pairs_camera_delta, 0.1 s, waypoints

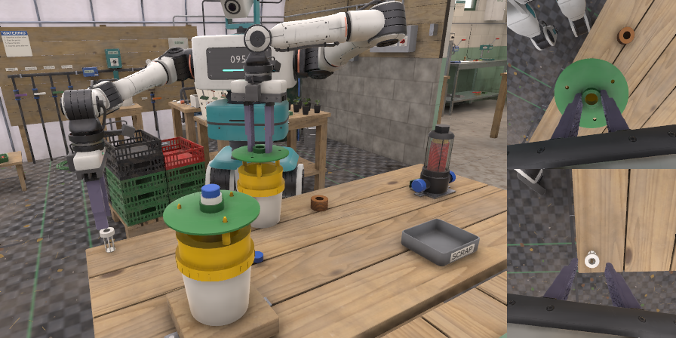R -348 111 796, 3 94 34, 30 31 -90, 54. L 17 -56 881, 3 94 33, 92 10 -37, 36. Base. Camera 452, -3 -94 -34

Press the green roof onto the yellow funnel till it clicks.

R: position x=+0 y=+2 z=-1 rotation rx=+0.1 ry=+0.1 rz=-0.3 | L: position x=+2 y=+25 z=+9 rotation rx=+0.5 ry=-0.8 rz=-0.4 grip=-6 | base forward=+0 left=+0 turn_left=+0.0
